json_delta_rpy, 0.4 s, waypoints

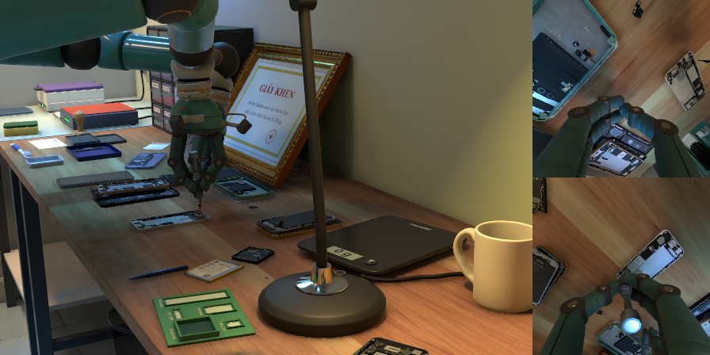R 508 -102 74, 1 0 -100, -73 68 -1, 3, tips 0 -9 145, 12 9 146, -12 13 146. L 564 42 38, -28 -12 -95, -70 -65 29, 0, tips 0 6 145, 12 -4 146, -12 -3 146. Base. Camera 71 -1256 391, 43 87 -25, 89 -45 -2

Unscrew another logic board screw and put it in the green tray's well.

{"right": {"position": {"x": -2.1, "y": 1.7, "z": -0.2}, "rotation": {"roll": 0.6, "pitch": -0.1, "yaw": -48.0}, "grip": 0.00, "thumb": {"thumb_x": 0.0, "thumb_y": 20.8, "thumb_z": -10.9}, "index": {"index_x": 0.0, "index_y": -10.1, "index_z": -4.3}, "middle": {"middle_x": 0.0, "middle_y": -22.0, "middle_z": -10.1}}, "left": {"position": {"x": -0.3, "y": 0.1, "z": -0.6}, "thumb": {"thumb_x": 0.0, "thumb_y": -1.8, "thumb_z": -0.7}, "index": {"index_x": 0.0, "index_y": 1.5, "index_z": -0.8}, "middle": {"middle_x": 0.0, "middle_y": 1.6, "middle_z": -0.5}}}
